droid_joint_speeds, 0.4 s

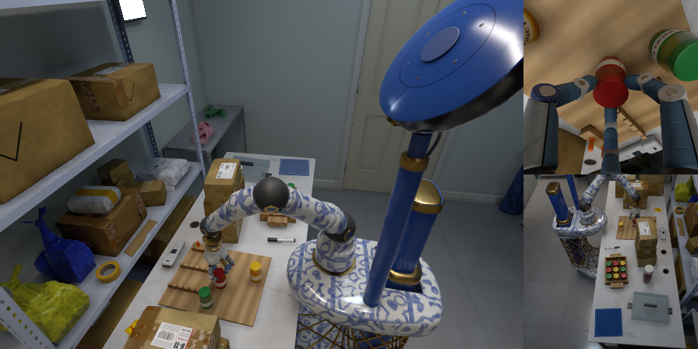R joints -41 44 -39 108 40 42 -41, 498 87 92, 0 0 -100, 94 35 0, 40, tips 0 -27 147, 24 14 147, -25 14 147. Torso joints 539. Base. Camera 145 749 1041, 20 -81 -56, -98 -21 -3

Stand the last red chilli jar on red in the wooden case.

[0.00, 0.00, 0.00, 0.00, 0.00, 0.00, 0.00, 0.84, 0.000, 0.031, -0.015, -0.048, -0.028, -0.024, 0.042, -0.025, -0.024, 0.000, 0.000, 0.000, 0.000]
